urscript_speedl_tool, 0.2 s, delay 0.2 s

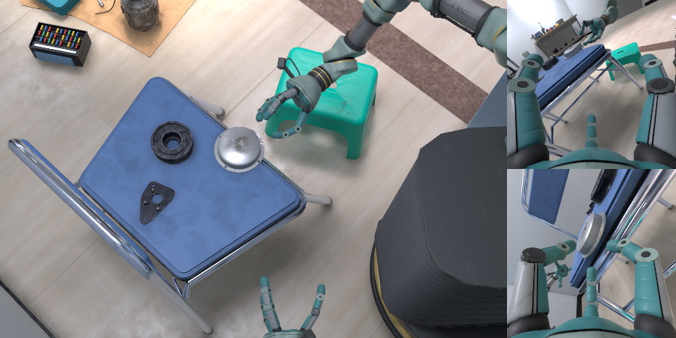R 39 1397 697, -75 8 -66, 10 100 1, 53, tips 0 -35 147, 30 17 146, -30 17 147. L 67 1405 289, -3 7 100, 100 -1 3, 142, tips 0 82 147, 71 -41 147, -71 -41 147. Camera 1878, 0 92 38, 100 0 0

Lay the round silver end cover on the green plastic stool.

speedl(in_tool([-0.001, 0.003, 0.002, 0.00, -0.01, -0.01]), a=5) # right
rq_move(160) # right
set_thumb([0.000, 0.000, 0.000]) # right
set_index([0.000, 0.000, 0.000]) # right
set_middle([0.000, 0.000, 0.000]) # right
speedl(in_tool([0.000, 0.000, 0.000, 0.00, 0.00, 0.00]), a=5) # left
rq_move(0) # left
set_thumb([0.000, 0.000, 0.000]) # left
set_index([0.000, 0.000, 0.000]) # left
set_middle([0.000, 0.000, 0.000]) # left
